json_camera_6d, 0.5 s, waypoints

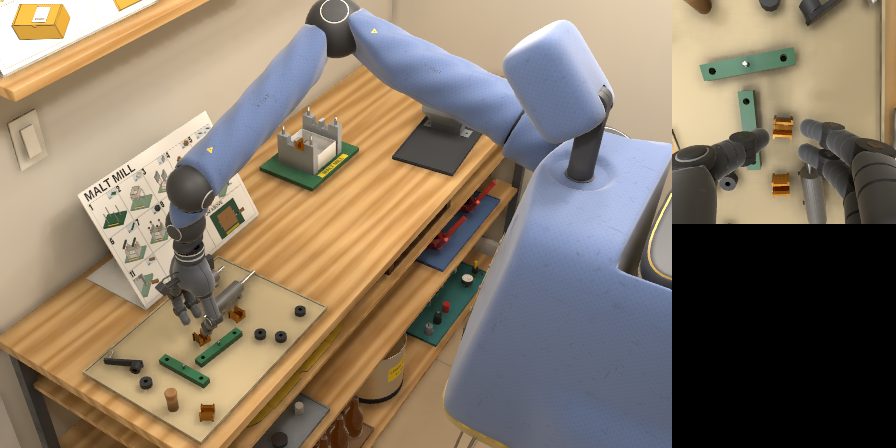R -291 204 1705, -1 78 62, -69 -46 56, 32, tips 0 -28 176, 15 27 178, -15 27 178. Base. Camera 1297, 1 -78 -63
{"arm": {"position": [-0.291, 0.204, 1.705], "rotation": [-0.722, 0.425, -0.546, -0.692, -0.457, 0.559], "gripper": 0.032, "thumb": [0.000, -0.028, 0.176], "index": [0.015, 0.027, 0.178], "middle": [-0.015, 0.027, 0.178]}, "base": [0.000, 0.000, 0.000]}

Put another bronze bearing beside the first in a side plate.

{"arm": {"position": [-0.290, 0.224, 1.722], "rotation": [-0.722, 0.425, -0.546, -0.692, -0.457, 0.559], "gripper": 0.024, "thumb": [0.000, -0.023, 0.175], "index": [0.015, 0.022, 0.177], "middle": [-0.015, 0.022, 0.177]}, "base": [0.000, 0.000, 0.000]}
